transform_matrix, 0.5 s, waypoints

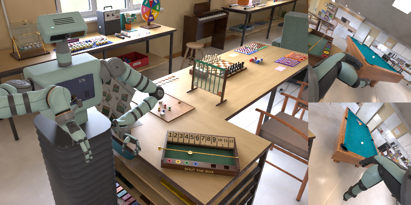R 433 -174 382, 0 0 -100, 100 0 0, 81, tips 13 -10 103, 20 89 104, 5 90 105. L 321 109 145, 60 -78 -21, -79 -61 0, 38, tips 13 -14 105, 20 -65 105, 5 -64 105. Base. Camera 1104 -463 973, -63 59 -50, 68 74 1
right matrix: 0.000 1.000 -0.002 0.433 1.000 0.000 0.000 -0.174 0.000 -0.002 -1.000 0.382; gripper: 0.081; thumb: 0.013 -0.010 0.103; index: 0.020 0.089 0.104; middle: 0.005 0.090 0.105
left matrix: 0.126 -0.793 0.596 0.321 -0.167 -0.609 -0.775 0.109 0.978 -0.002 -0.209 0.145; gripper: 0.038; thumb: 0.013 -0.014 0.105; index: 0.020 -0.065 0.105; middle: 0.005 -0.064 0.105
base: 0.000 0.000 0.000

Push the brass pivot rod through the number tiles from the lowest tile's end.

right matrix: 0.000 1.000 -0.001 0.429 1.000 0.000 -0.001 -0.172 -0.001 -0.001 -1.000 0.383
left matrix: 0.123 -0.793 0.596 0.318 -0.167 -0.609 -0.776 0.110 0.978 -0.004 -0.207 0.146; index: 0.020 -0.065 0.106
base: 0.018 -0.009 0.040
